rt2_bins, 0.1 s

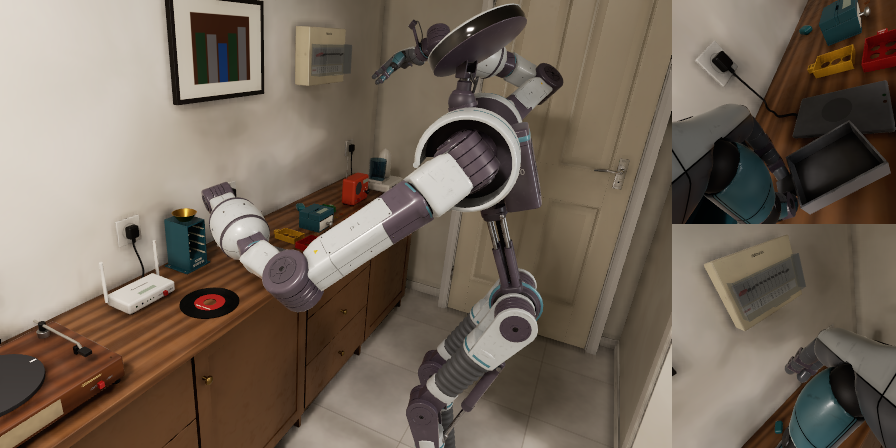R 456 -447 623, 66 32 -68, 40 -92 -4, 119, tips 21 -14 152, 30 130 154, 6 130 155. L 781 79 79, 4 1 -100, -45 89 -1, 5, tips 21 -41 153, 23 -78 154, 9 -55 79. Base. Camera -37 1304 771, 32 -87 -38, -93 -36 5

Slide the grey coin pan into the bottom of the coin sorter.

0 128 128 128 128 128 128 0 128 128 128 128 128 128 128 128 128 126 131 128 127 128 143 255 128 128 128 128 128 128 128 128 128 128 128 128
